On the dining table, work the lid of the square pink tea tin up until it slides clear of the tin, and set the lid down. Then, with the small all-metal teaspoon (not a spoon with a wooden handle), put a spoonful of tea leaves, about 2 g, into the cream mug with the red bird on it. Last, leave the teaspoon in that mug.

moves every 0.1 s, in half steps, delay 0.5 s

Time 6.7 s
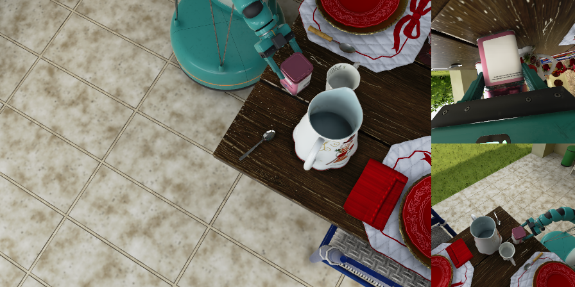C572 R522852408552554434578500563074e472837501

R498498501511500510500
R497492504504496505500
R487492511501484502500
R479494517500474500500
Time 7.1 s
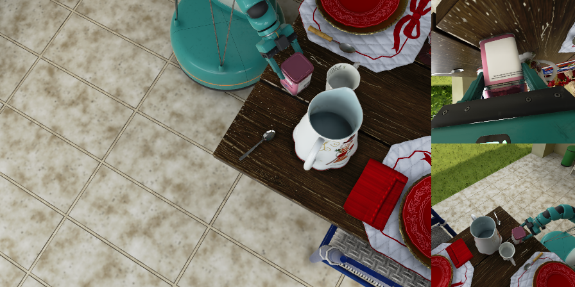C572 R522853408546568443578500563074e475830493

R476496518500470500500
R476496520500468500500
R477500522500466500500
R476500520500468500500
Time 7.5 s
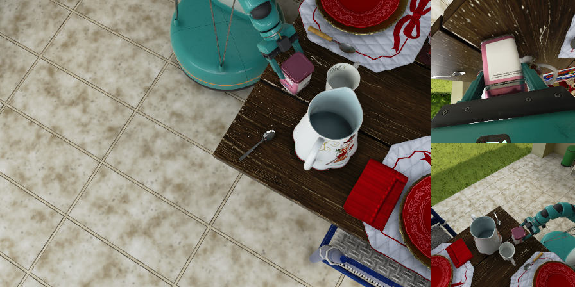C572 R521852409544573448576500565073e475827490

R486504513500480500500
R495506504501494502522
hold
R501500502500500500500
